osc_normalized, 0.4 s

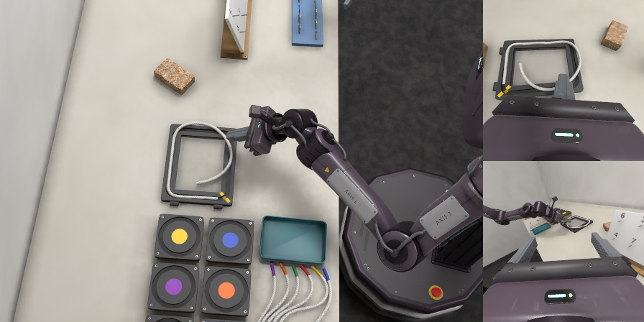R 505 -248 221, 30 94 -15, 93 -32 -17, 110. L 647 137 74, 75 2 -66, 3 -100 0, 0. Camera 477 867 1467, 8 -43 -90, -97 -26 3

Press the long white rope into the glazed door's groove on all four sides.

[0.000, 0.000, 0.000, 0.000, 0.000, 0.000, -1.00, 0.060, -0.025, -0.010, 0.001, 0.001, -0.055, 1.00]
